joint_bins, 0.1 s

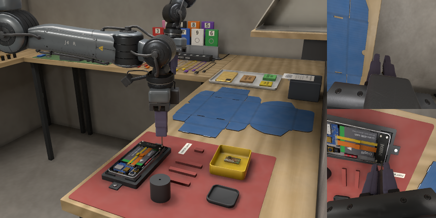R joints 1 -1 -21 86 8 -87 -9, 413 -111 72, 0 0 -100, -37 93 0, 12. L joints 45 63 -92 117 -49 -29 40, 269 248 126, 0 -17 -99, -100 -1 0, 10. Torso joints 707. Base. Camera 754 -761 426, -42 83 -37, 89 45 -2

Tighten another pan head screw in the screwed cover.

129 127 124 127 149 129 154 0 128 128 128 128 128 128 128 27 128 128 128 128
